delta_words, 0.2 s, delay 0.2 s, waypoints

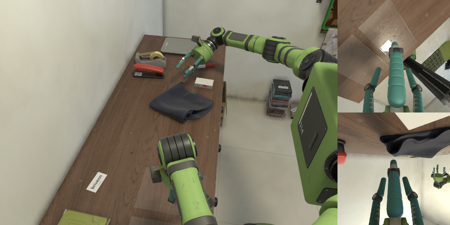R 70 677 1064, -69 42 -59, 72 45 -52, 50. L 34 638 456, 6 94 34, 37 -33 87, 75. Camera 769, 1 65 76, 100 -1 0

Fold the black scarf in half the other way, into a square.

R right 1 up 1 near 2 ccw 1 L right 0
